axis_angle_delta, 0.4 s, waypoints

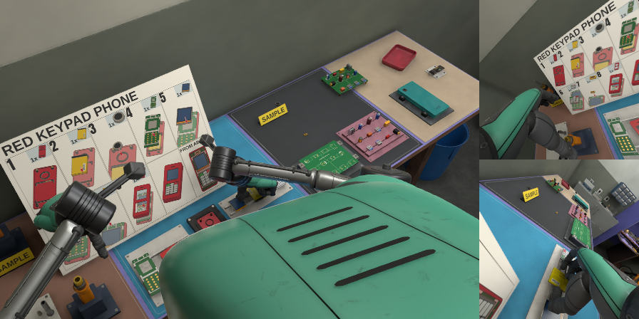R 391 -420 7, -1 0 -100, -29 -96 0, 22, tips 16 21 106, 17 73 107, 6 43 75, -10 40 66, -22 39 60. L 477 -10 230, 0 0 -100, -100 0 0, 96, tips 15 12 123, 21 -106 124, 4 -106 125, -13 -107 122, -28 -104 102. Base. Camera -19 155 956, 41 -51 -76, -77 -64 2

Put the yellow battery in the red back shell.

right position: 0.0 0.1 0.0; rotation: -0.24 -0.74 0.63 0.1; gripper: 1.4; thumb: 0.1 0.5 0.0; index: 0.1 -0.7 0.0; middle: 0.0 0.0 0.0; ring: 0.0 0.0 -0.1; little: 0.0 0.0 0.0
left position: 0.0 0.0 0.0
